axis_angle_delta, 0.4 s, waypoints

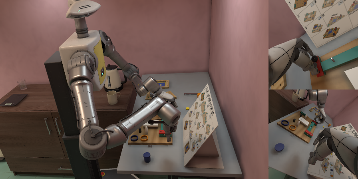R 465 -298 151, 0 0 -100, 13 99 0, 17, tips 16 27 122, 17 75 123, 7 47 80, -11 43 71. L 499 72 63, -1 -1 -100, -100 1 1, 17, tips 16 -27 123, 17 -74 124, 7 -47 80, -11 -44 71. Base. Camera 399 -1259 922, -7 89 -45, 99 3 -11

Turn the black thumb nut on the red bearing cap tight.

right position: 0.0 0.0 0.0; rotation: -0.99 0.05 0.15 0.1; thumb: 0.1 0.1 0.0; index: 0.0 0.0 0.0; middle: 0.0 0.0 0.0; ring: 0.0 0.0 0.0
left position: 0.0 -0.2 -0.4; rotation: 0.05 -0.03 1.00 22.7; gripper: 1.6; thumb: 0.0 0.1 0.0; index: 0.1 0.0 0.0; middle: 0.0 0.0 -0.1; ring: 0.0 0.0 0.0
base: 0.0 0.0 -0.1
